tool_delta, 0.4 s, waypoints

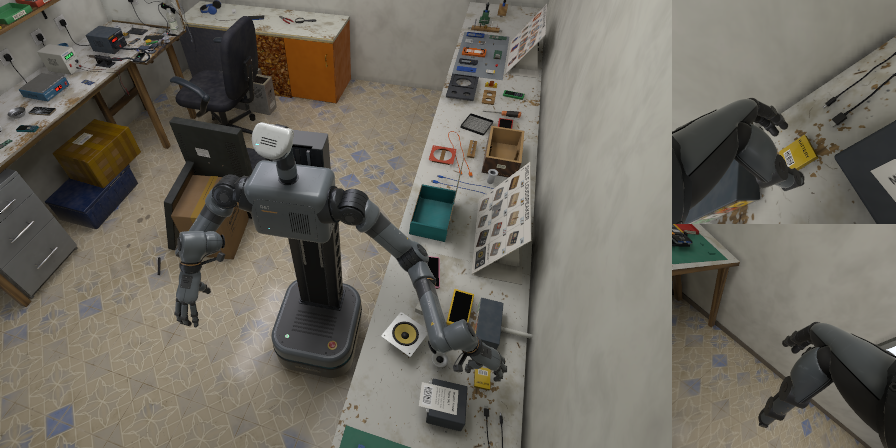R -492 1191 694, 0 100 0, -23 0 -97, 96, tips 17 -13 122, 29 106 123, 6 107 125, -18 107 121. L 408 1380 538, -1 100 1, -97 -1 23, 70, tips 17 -3 123, 28 -90 125, 6 -90 125, -16 -90 121. Base. Camera 2260, -4 76 65, 100 5 0

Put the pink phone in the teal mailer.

R500500500 L496485547500500502501t500500500i500501500m500500500r500500500
